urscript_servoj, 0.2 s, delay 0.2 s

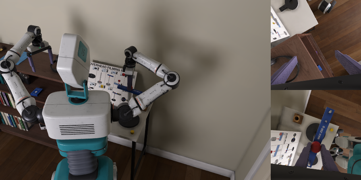R joints 150 61 -120 115 -55 101 153, 341 -289 1034, 0 0 -100, -98 22 0, 32. L joints 126 35 -105 60 -68 110 -110, 529 300 1088, 0 0 -100, -71 70 0, 128. Torso joints 260. Base. Camera -838 -190 1929, 78 -9 -61, -9 -100 4
servoj([2.6267, 1.0589, -2.0974, 2.0080, -0.9624, 1.7614, 2.6657]) # right
rq_move(190) # right
servoj([2.1986, 0.6058, -1.8289, 1.0416, -1.1824, 1.9197, -1.9118]) # left
rq_move(0) # left
set_torso([0.260])
set_base([0.000, 0.000, 0.0000])

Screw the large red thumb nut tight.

servoj([2.6387, 1.0560, -2.1115, 2.0086, -0.9590, 1.7556, 2.8404]) # right
rq_move(168) # right
set_base([0.000, 0.000, -0.0004])
